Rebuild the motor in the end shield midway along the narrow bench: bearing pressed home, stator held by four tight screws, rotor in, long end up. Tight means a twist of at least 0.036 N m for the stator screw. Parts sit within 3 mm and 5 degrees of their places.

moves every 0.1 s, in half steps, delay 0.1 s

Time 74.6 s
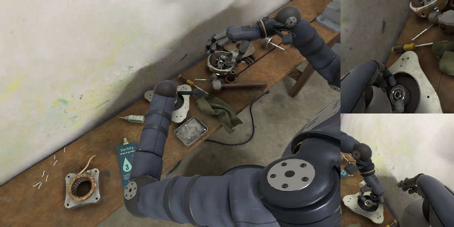C558 R539649397454587481411455509096t515488623i521606624m504606625r487607622l472604602e645664385 L495693384500600500498500400018t517476606i517429608m506457575r490460566l479461560e480643281

L522446536502524504500i500501500
L524452540502526504500
L520462533501522502500
L510480518501512502500
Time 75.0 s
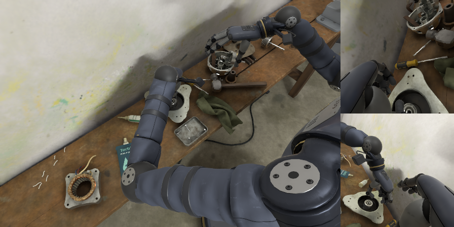C558 R539649397454587481411455509096t515488623i521606624m504606625r487607622l472604602e645664385 L500683392498600501480501402018t517476606i517430608m506457575r490460566l479461560e479639289

hold
hold
hold
Lt500502505i500497506m500500504
Lt501511514i501486515m499495522
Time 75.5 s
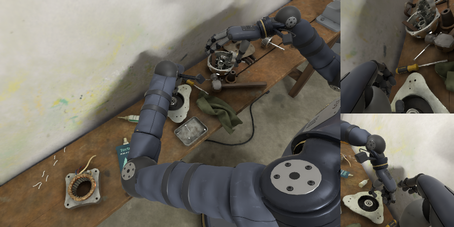C558 R539649397454587481411455509096t515488623i521606624m504606625r487607622l472604602e645664385 L500682392498600502479501402018t517476606i517430608m506457575r490460566l479461560e479638290

Lt500524517i504473516m498472543
Lt499531512i506471509m499448544
Lt500524504i505483502m500448527
Lt498512499i504494500m502463507
